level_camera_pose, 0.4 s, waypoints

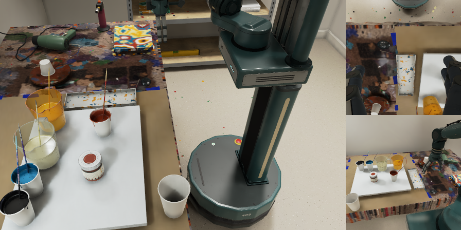R -43 530 1004, 1 100 3, 16 3 -99, 106, tips 0 -61 123, 10 60 124, -10 60 124. Camera 1624, 0 69 72, 100 -1 0
R489633501501600503516503401106t500500500i500500500m500500500

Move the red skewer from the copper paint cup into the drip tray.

R480628489502595531546527415075t500515500i500481498m500481498
